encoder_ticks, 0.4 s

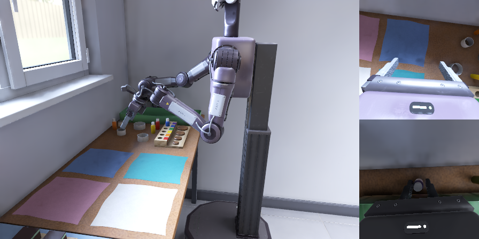R joints 50 11 30 34 64 -53 -2, 567 -551 44, 1 -34 -94, -100 -2 0, 34. L joints 5 5 -12 119 3 -93 9, 528 170 186, 50 -1 -87, 0 -100 1, 110. Torso joints 770. Base. Camera 109 1301 606, 14 -94 -33, -99 -15 1
2622,2173,2387,2431,2778,1449,2024,34,2102,2108,1915,3398,2087,993,2155,110,770,0,0,2048

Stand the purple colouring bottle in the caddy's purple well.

2625,2174,2385,2425,2777,1449,2026,28,2101,2108,1915,3398,2086,993,2155,110,770,0,0,2048
